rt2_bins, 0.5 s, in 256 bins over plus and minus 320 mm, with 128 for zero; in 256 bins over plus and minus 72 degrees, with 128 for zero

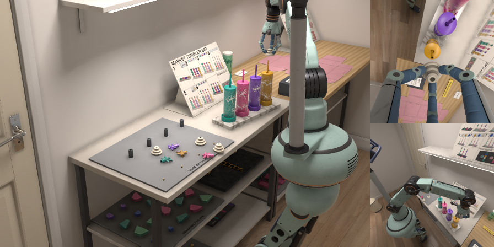R 387 -461 301, 0 1 -100, 97 -22 0, 32, tips 0 -24 146, 21 12 147, -21 12 146. Base. Camera -672 1695 1057, 53 -72 -44, -81 -59 0

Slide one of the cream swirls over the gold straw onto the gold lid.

0 125 135 124 127 125 128 225 128 128 128 128 128 128 128 128 128 128 128 128
